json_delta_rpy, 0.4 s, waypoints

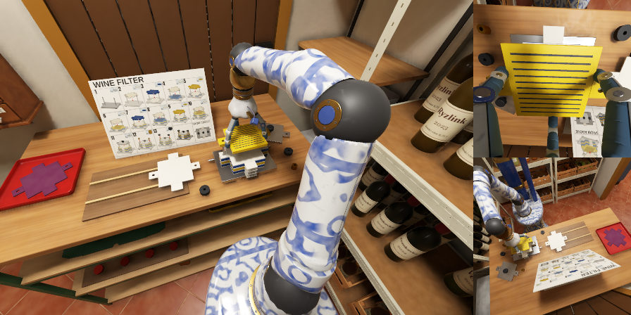R 513 -33 146, 1 -1 -100, 44 90 -1, 122, tips 0 -80 146, 64 39 147, -45 28 147. Base. Camera 16 129 592, 65 -18 -74, -27 -96 0

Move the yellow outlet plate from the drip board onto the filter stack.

{"arm": {"position": {"x": 0.1, "y": 0.0, "z": -9.2}, "grip": 0.75, "thumb": {"thumb_x": -1.0, "thumb_y": 15.0, "thumb_z": 4.0}, "index": {"index_x": -24.9, "index_y": -16.1, "index_z": 4.0}, "middle": {"middle_x": 19.0, "middle_y": -9.2, "middle_z": -2.0}}, "base": {"forward": 0.0, "left": -0.2, "turn_left": 0.0}}
